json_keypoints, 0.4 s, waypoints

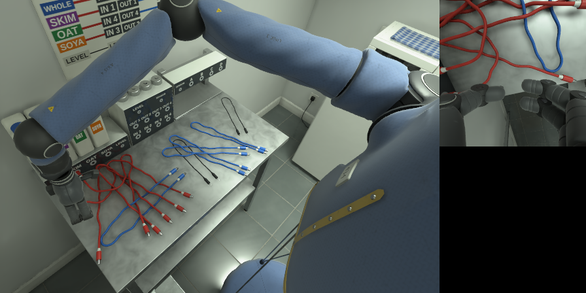R 798 188 100, 3 1 -100, -83 56 -2, 23, tips 0 -23 159, 15 23 160, -15 22 160. Base. Camera 303 347 898, 22 -60 -77, -89 -45 10
{"arm": {"points": [794.0, 186.8, 219.7, 815.9, 176.3, 100.2, 780.1, 200.6, 99.3], "thumb": [0.0, -23.3, 158.6], "index": [15.2, 22.6, 159.8], "middle": [-15.2, 22.4, 159.8]}, "base": [0.0, 0.0, 0.000]}

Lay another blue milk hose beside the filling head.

{"arm": {"points": [699.4, 204.5, 179.8, 720.1, 199.3, 59.7, 678.9, 211.9, 59.8], "index": [15.2, 22.7, 159.8], "middle": [-15.2, 22.7, 159.7]}, "base": [0.0, -0.1, -0.001]}
